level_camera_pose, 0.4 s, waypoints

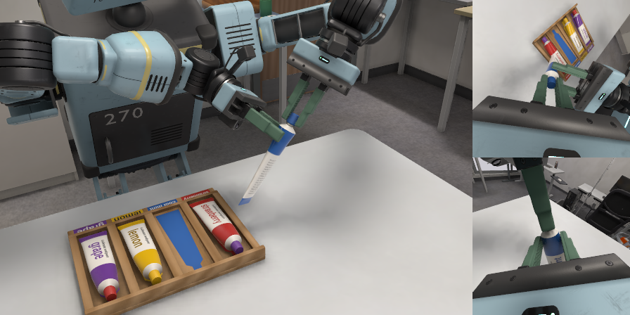R 61 374 697, 71 38 -59, -39 -49 -78, 36. L 86 343 702, -52 82 -24, -79 -35 50, 16. Base. Camera 553, -2 51 86, 100 5 0
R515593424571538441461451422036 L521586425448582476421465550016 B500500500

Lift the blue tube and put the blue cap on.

R515593424572537441461451422030 L522586426448582476478515596010
